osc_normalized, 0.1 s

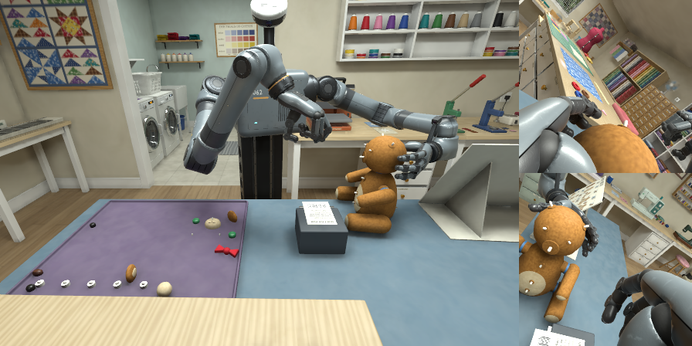R 501 -30 269, 2 2 -100, 60 80 3, 23, tips 17 17 108, 26 69 109, 6 44 75, -13 41 67. L 501 225 216, -38 -92 -1, -92 38 2, 96, tips 17 30 114, 31 -121 114, 6 -123 115, -20 -122 111. Base. Camera 1067 -293 469, -88 22 -42, 24 97 -2

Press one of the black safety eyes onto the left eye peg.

[-0.010, -0.170, -0.043, -0.004, -0.001, -0.087, 0.63, 0.000, -0.032, -0.001, -0.002, -0.021, -0.006, 0.000, 0.000, 0.000, 0.000, 0.000, 0.000, 0.000, 0.000, 0.000, 0.000, 0.000, 0.000, -1.00, 0.000, 0.000, 0.000, 0.000, 0.000, 0.000, 0.000, 0.000, 0.000, 0.000, 0.000, 0.000, 0.000, 0.000, 0.000]
